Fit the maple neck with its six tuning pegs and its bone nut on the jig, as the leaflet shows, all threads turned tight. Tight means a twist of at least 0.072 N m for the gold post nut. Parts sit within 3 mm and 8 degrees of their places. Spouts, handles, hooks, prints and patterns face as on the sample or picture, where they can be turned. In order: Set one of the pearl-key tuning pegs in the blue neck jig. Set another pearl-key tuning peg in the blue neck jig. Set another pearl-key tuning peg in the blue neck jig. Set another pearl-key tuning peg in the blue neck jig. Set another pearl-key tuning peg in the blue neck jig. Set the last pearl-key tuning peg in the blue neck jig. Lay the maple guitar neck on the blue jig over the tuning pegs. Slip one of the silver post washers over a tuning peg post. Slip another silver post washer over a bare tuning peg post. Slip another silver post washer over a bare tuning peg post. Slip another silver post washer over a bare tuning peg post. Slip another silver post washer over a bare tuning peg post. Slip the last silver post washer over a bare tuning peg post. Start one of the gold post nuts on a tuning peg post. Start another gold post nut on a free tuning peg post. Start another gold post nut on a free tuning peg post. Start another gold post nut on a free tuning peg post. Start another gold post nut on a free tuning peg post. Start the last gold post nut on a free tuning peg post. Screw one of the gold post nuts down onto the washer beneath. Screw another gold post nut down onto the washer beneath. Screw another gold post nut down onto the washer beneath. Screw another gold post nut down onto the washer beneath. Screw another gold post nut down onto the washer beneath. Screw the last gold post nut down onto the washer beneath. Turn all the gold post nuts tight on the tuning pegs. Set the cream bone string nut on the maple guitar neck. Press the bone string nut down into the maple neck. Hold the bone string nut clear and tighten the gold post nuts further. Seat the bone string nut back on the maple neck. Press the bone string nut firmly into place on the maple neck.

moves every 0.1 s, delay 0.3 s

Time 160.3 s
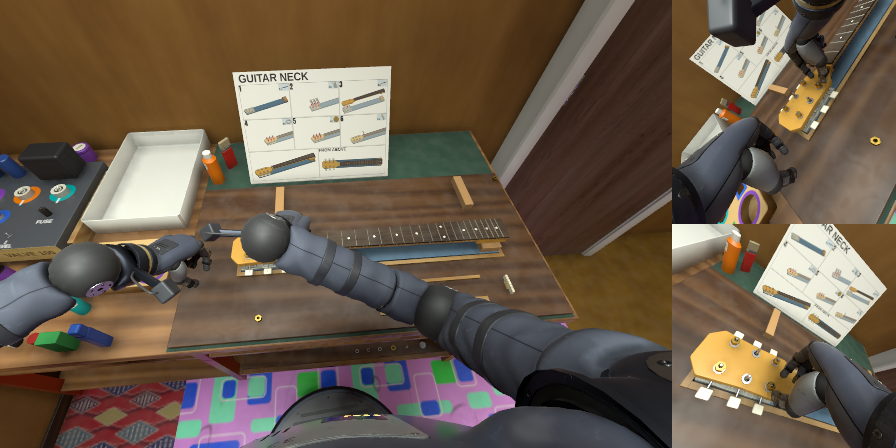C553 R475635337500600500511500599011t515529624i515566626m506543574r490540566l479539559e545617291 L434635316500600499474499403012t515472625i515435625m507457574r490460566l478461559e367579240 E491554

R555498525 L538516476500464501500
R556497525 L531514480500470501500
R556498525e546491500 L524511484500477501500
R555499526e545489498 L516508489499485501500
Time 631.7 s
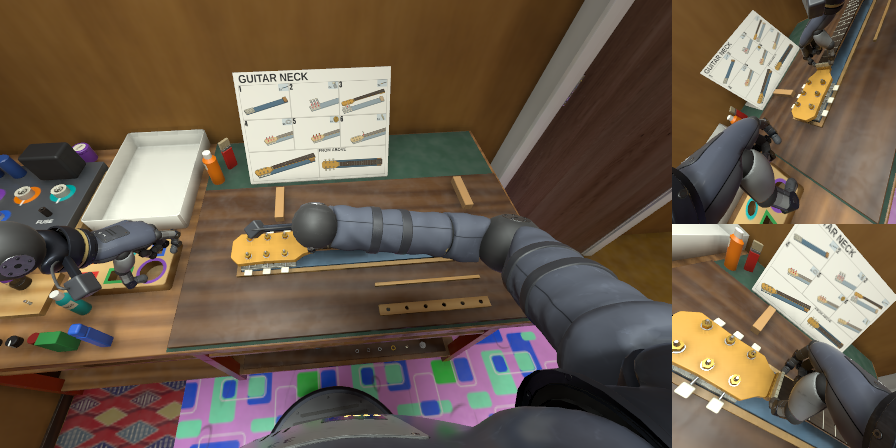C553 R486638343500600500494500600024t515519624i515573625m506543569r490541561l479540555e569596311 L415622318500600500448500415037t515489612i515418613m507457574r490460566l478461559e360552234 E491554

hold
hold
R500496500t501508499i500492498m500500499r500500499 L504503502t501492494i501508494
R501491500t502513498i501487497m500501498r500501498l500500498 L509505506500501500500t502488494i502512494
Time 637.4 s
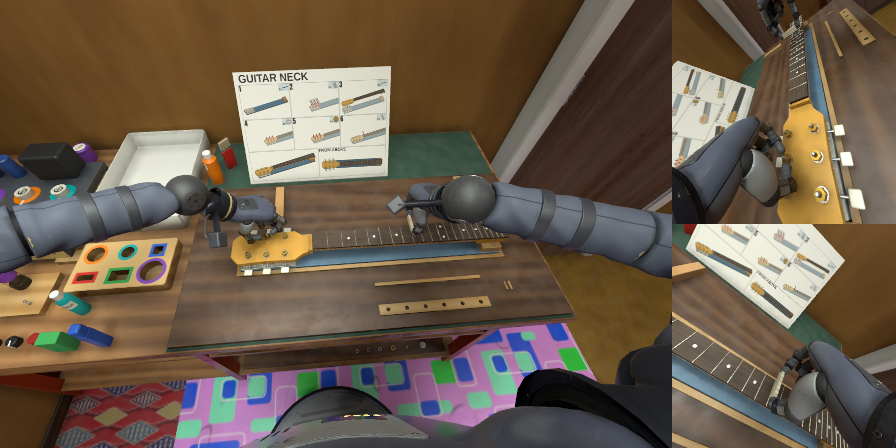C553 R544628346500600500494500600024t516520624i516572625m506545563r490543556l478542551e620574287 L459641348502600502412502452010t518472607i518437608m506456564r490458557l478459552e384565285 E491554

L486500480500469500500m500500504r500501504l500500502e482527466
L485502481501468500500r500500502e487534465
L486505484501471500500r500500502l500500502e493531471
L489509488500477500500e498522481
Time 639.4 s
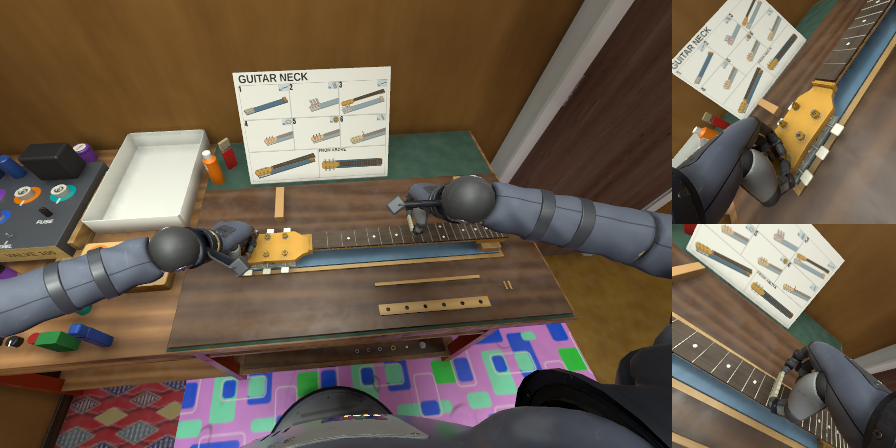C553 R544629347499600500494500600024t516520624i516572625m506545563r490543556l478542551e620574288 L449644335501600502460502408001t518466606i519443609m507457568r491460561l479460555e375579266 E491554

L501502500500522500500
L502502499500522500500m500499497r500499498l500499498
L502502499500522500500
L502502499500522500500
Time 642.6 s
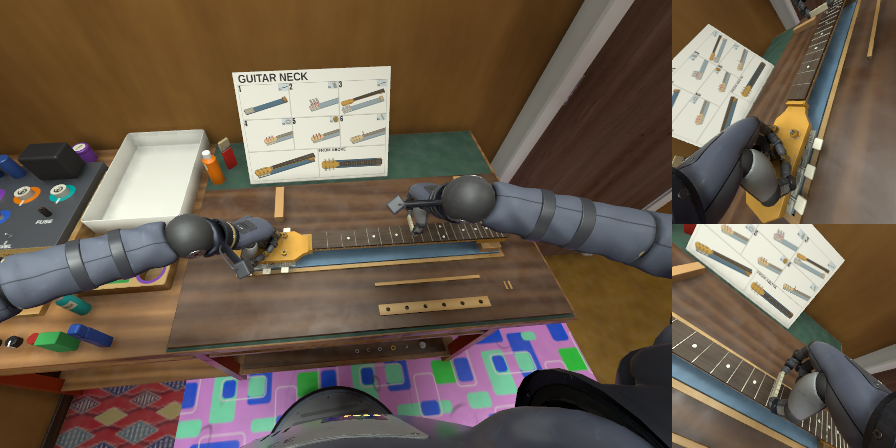C553 R544628347499600500494500600024t516520624i516572625m506545563r490543556l478542551e620574288 L460644336501600502437502422002t518467606i518443608m507457573r490459565l479461558e379576275 E491554

L500501500500504500500m500500497r500500497l501500498
L500501500500509500500m500500497l500500498
L501502499500514500500m500500497r500500497l500500498
L501502499500518500500
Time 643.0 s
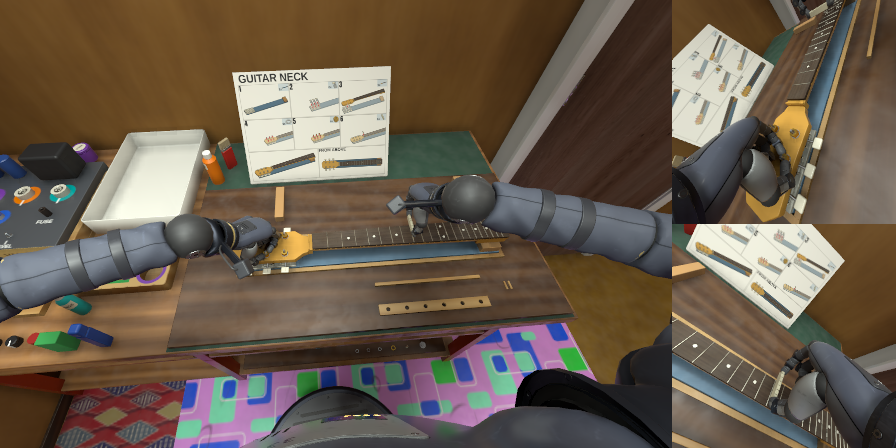C553 R544628347500600500494500600024t516520624i516572625m506545563r490543556l478542551e620574288 L460644336501600502436502424001t518466607i519443608m507457569r490459561l479460556e378575275 E491554

L501502499500520500500m500500497r500499497l500499498
L501502500500520500500
L501502499500517500500e503491508
L501502499500513500500t501477485m500499498r499499498l500499499
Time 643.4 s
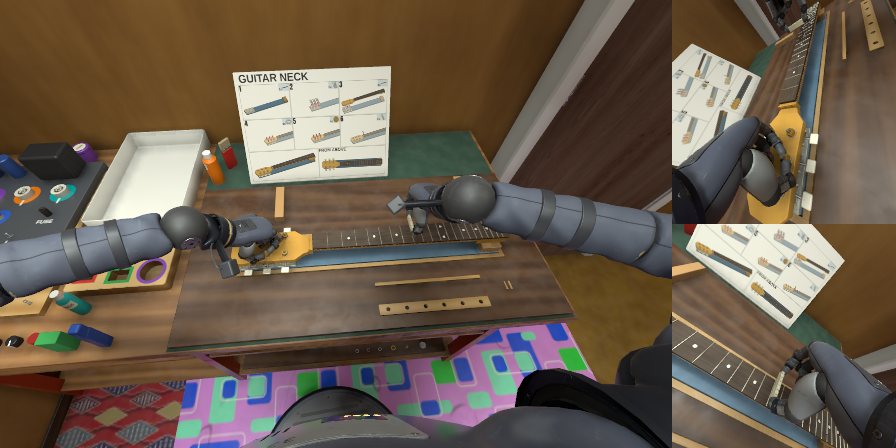C553 R544628347500600500494500600024t516520624i516572625m506545563r490543556l478542551e620574287 L460644336502600502419502441001t519466607i518443609m507457566r490459559l479460553e379570278 E491554

L501502499500507500500
hold
hold
L500502499500499500500t500482489i504518488m500499500r500499500
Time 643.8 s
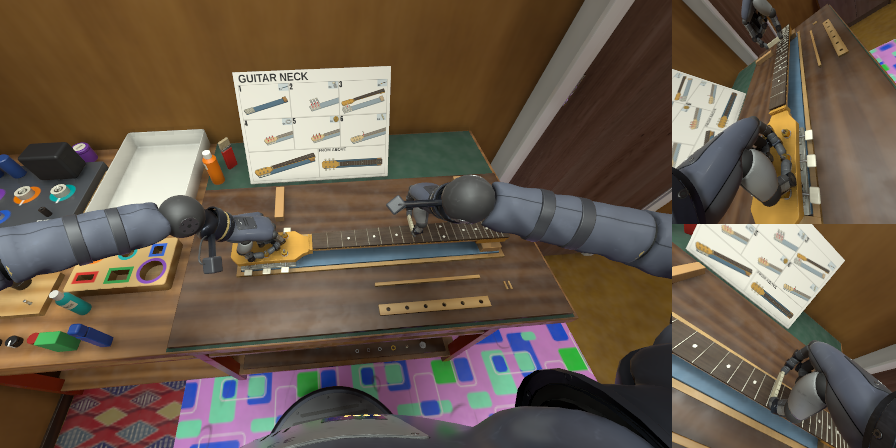C553 R544628347500600500494500600024t516520624i516572625m506545563r490543556l478542551e620574288 L460644336502600501410502457002t519466607i518443609m507456563r490458556l478459552e380567280 E491554

L500501499500498500500t500494497i501507497m500499500
L500501499500497500500t501501500i500499500m500501500r500501500
L500500500500497500500t501502500i500498500m500501500r500501500
L501495500500497500500t501504501i500496500
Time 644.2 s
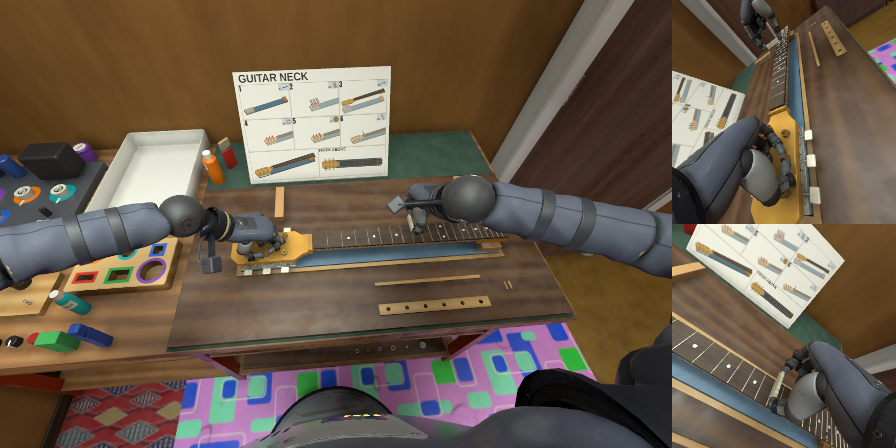C553 R544628347499600500494500600024t516520624i516572625m506545563r490543556l478542551e620574288 L460644336502600501411502455002t518466607i518443609m507455563r490457556l478459551e379567280 E491554

L503489500500495500500t500505501i499496500
L509491500500487501500t499504500i499494499m500501505r500501504l500501501e500505498
L515496501500478501500t499500499m500500506l501502506e504523495
L519500501500472500500t499499499i500498499m499499507r500501507e509533496
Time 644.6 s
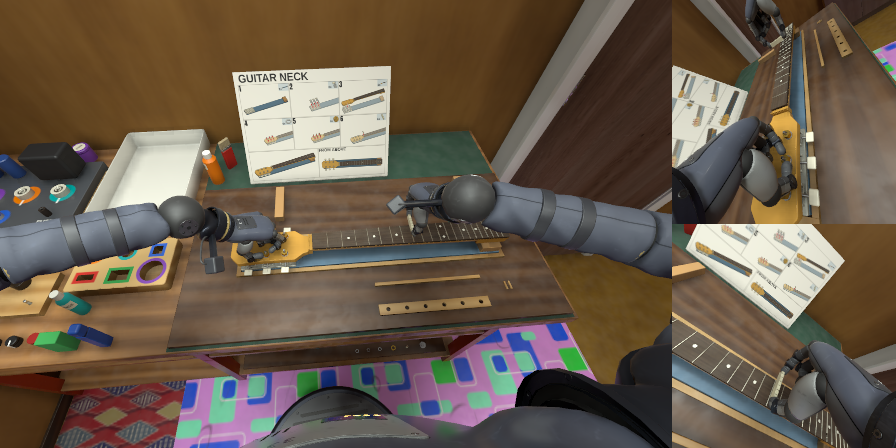C553 R544628347500600500494500600024t516520624i516572625m506545563r490543556l478542551e620574288 L461642336502600501413502451008t519470608i518439609m507456563r490458556l478459551e379567280 E491554

L520502502501469500500m499500506l500501502e515534500
L516506502501474500500m500500505r500500504l500500502
L509511502501485500500m500500502r500500502
L503512501t499495500i500505500m500500502r500500502l501500503
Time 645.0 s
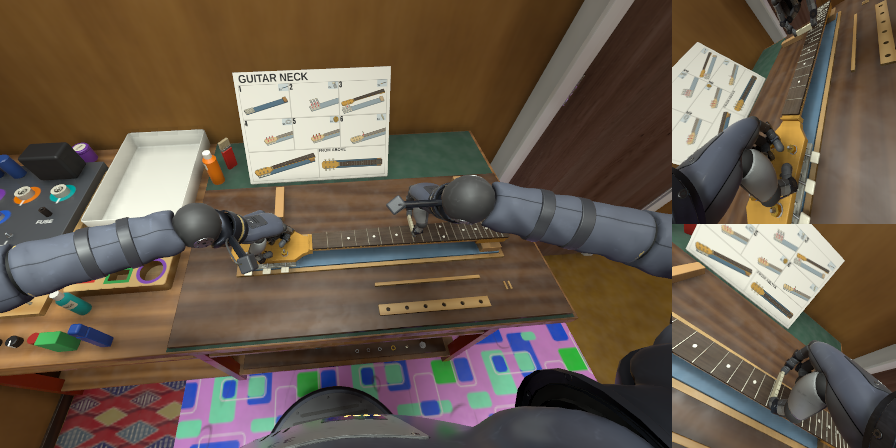C553 R544628347500600500494500600024t516520624i516572625m506545563r490543556l478542551e620574288 L468641336501600501437502422010t518471607i518435608m506456571r490460563l479461557e383578279 E491554

Lm500500501
Li501505500l500500501
Lt500503500i501505500
Li500505500
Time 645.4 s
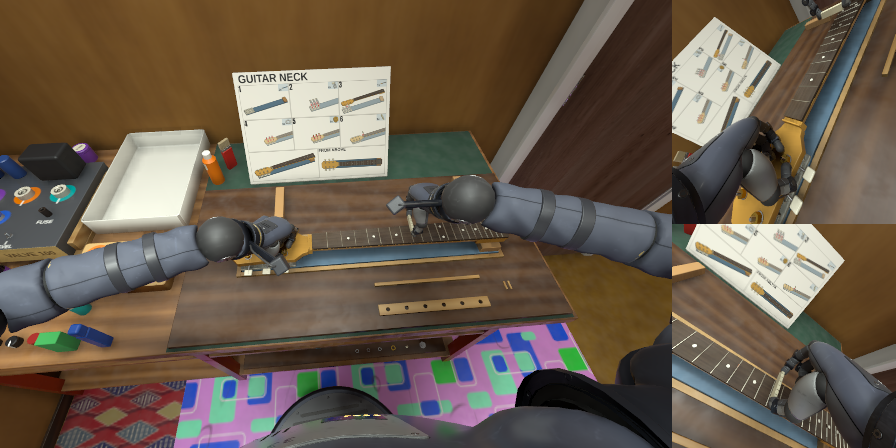C553 R544629347500600500494500600024t516520624i516572625m506545563r490543556l478542551e620574288 L470644336501600502448502414004t517467607i518439608m506457574r490460566l479461559e386584279 E491554

Li500503500
L500502500t501492496i501507495m500500499r500500499l501500499
Lt502482491i503514490m500500497r500500497l501500497
Lt503477487i505519485
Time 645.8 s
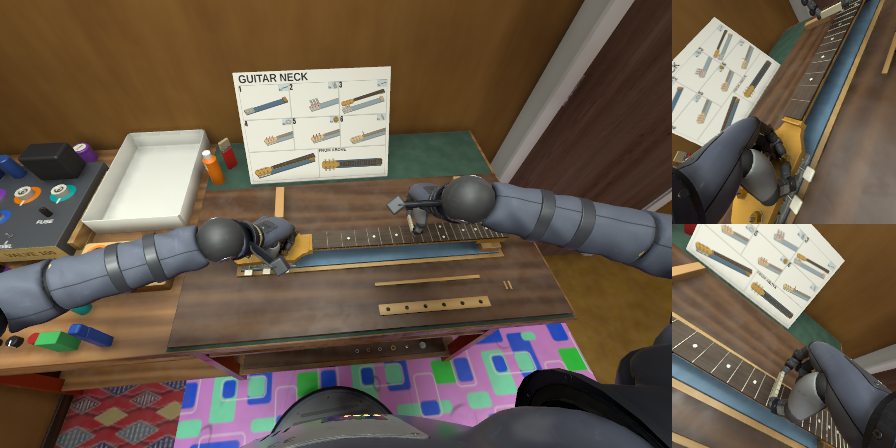C553 R544629347499600500494500600024t516520624i516572625m506545563r490543556l478542551e620574287 L470644337501600502448502415005t517470607i518443609m506457574r490460566l478461559e386584279 E491554

L500501499m500500497r500500497l501500497
L500501499500503500500t503478486i505521484m500500497r500500497
L500501500500506500500t503478486m500500497r500500497l500500498
L501502500500511500500i505522484m500500497r500500497l500500498
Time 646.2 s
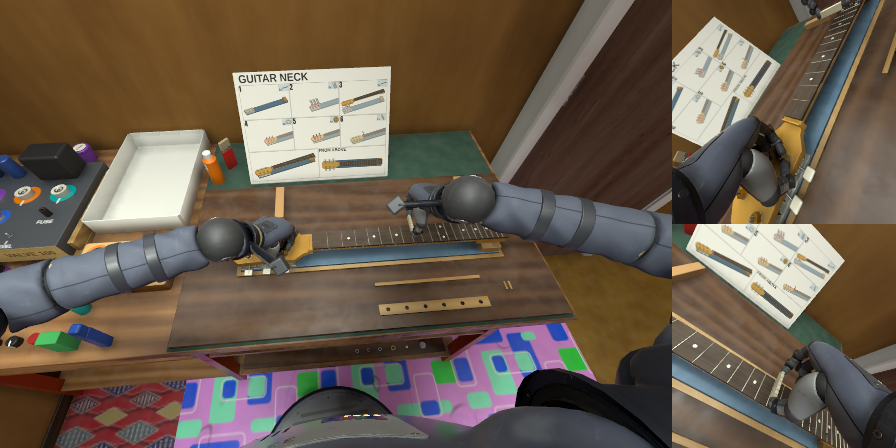C553 R544629347500600500494500600024t516520624i516572625m506545563r490543556l478542551e620574288 L470644337501600502448502415002t518466606i518443608m506456571r490460563l479461556e386584279 E491554

L501502500500516500500
L501502500500519500500i505522483m500500497r500499497l500499498
L501502500500520500500
L502502499500521500500m500500497l500499498
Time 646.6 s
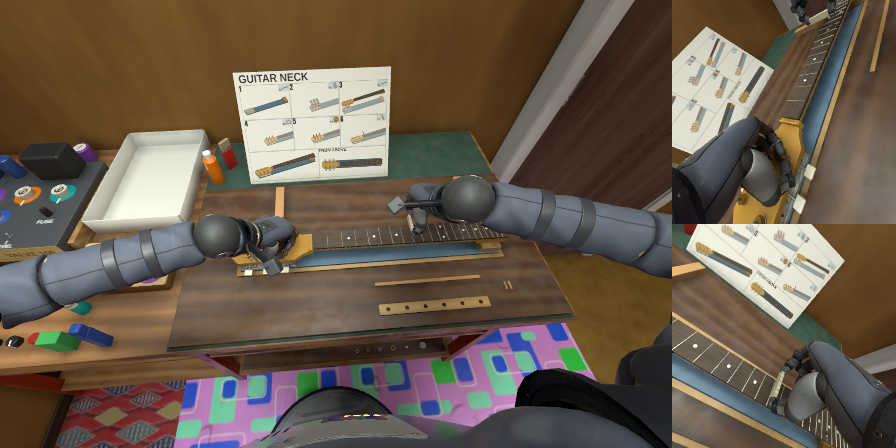C553 R544628347500600500494499600024t516520624i516572625m506545563r490543556l478542551e620574288 L471644337501600502436502424001t519466606i518443608m507456567r490460560l479461554e385580280 E491554

L502502499500521500500m500499498r500499498
L502502498499518499500
L502502498499515500500
L502502498500510500500t498478485m500499499r499498499l500499499e502494505
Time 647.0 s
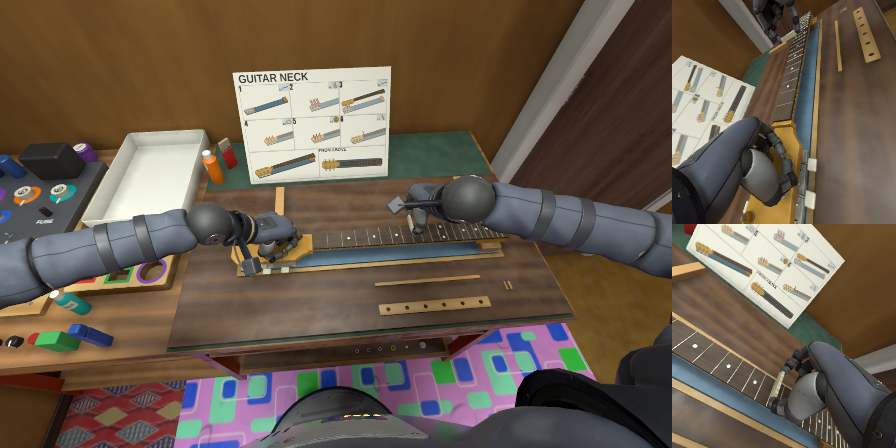C553 R544629347500600500494500600024t516520624i516572625m506545563r490543556l478542551e620574287 L471644337501600502416502445002t522466607i518443609m507456564r490459557l478459552e385574283 E491554

hold
hold
hold
L501502497500500500500t498488493i503513492
